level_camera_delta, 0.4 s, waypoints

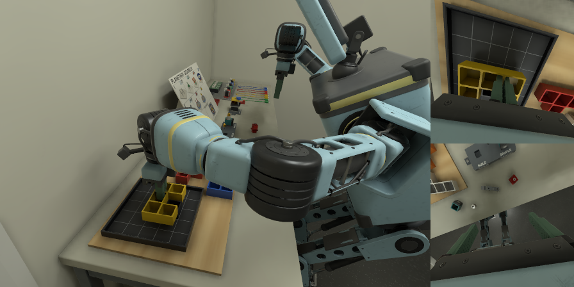R 278 251 912, 0 100 0, 32 0 95, 110. L -121 434 467, -1 100 0, 16 0 99, 3. Base. Camera 1290, 3 49 87, 100 -6 0

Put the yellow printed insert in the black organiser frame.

R500500500 L500520500500500500497 B500500500
